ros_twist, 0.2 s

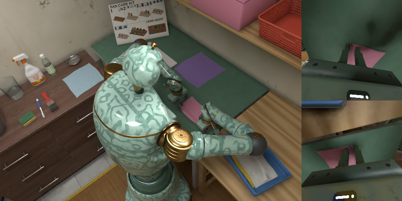R 358 -103 15, 1 10 -100, -100 -1 -1, 19. L 358 120 15, 1 -10 -99, 100 1 1, 19. Base. Camera -164 -595 1237, 26 56 -79, 80 -58 -14

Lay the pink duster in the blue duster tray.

right_twist: {linear: {x: 0.015, y: 0.003, z: 0.000}, angular: {x: 0.00, y: -0.02, z: 0.01}}
right_gripper: {position: 0.011}
left_twist: {linear: {x: 0.014, y: 0.003, z: 0.000}, angular: {x: 0.00, y: -0.03, z: 0.00}}
left_gripper: {position: 0.010}
cmd_vel: {linear: {x: 0.000, y: 0.000}, angular: {z: 0.00}}
